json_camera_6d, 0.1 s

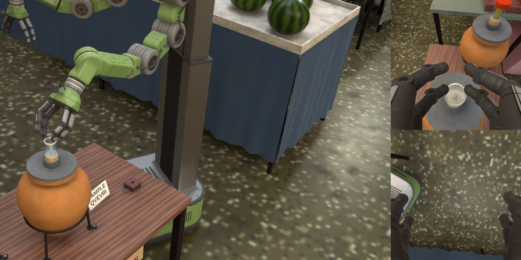R -818 -437 2289, -13 85 51, -89 -33 32, 126, tips 18 -74 147, 18 74 147, -18 74 147, -18 -74 147. L -446 9 1487, -46 87 -18, -85 -37 37, 20, tips 18 18 147, 18 -18 147, -18 -18 148, -18 21 148. Base. Camera 1344, 10 -82 -56
{"right": {"position": [-0.818, -0.437, 2.289], "rotation": [-0.437, 0.413, -0.799, -0.890, -0.325, 0.319], "gripper": 0.126, "thumb": [0.018, -0.074, 0.147], "index": [0.018, 0.074, 0.147], "middle": [-0.018, 0.074, 0.147], "ring": [-0.018, -0.074, 0.147]}, "left": {"position": [-0.446, 0.009, 1.487], "rotation": [-0.257, -0.322, -0.911, -0.852, -0.370, 0.371], "gripper": 0.020, "thumb": [0.018, 0.018, 0.147], "index": [0.018, -0.018, 0.147], "middle": [-0.018, -0.018, 0.148], "ring": [-0.018, 0.021, 0.148]}, "base": [0.000, 0.000, 0.000]}

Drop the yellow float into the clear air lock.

{"right": {"position": [-0.818, -0.438, 2.290], "rotation": [-0.437, 0.412, -0.800, -0.890, -0.326, 0.319], "gripper": 0.126, "thumb": [0.018, -0.074, 0.147], "index": [0.018, 0.074, 0.147], "middle": [-0.018, 0.074, 0.147], "ring": [-0.018, -0.074, 0.147]}, "left": {"position": [-0.445, 0.007, 1.487], "rotation": [-0.256, -0.323, -0.911, -0.852, -0.370, 0.370], "gripper": 0.021, "thumb": [0.018, 0.018, 0.147], "index": [0.018, -0.018, 0.147], "middle": [-0.018, -0.019, 0.147], "ring": [-0.018, 0.019, 0.146]}, "base": [0.000, 0.000, 0.000]}
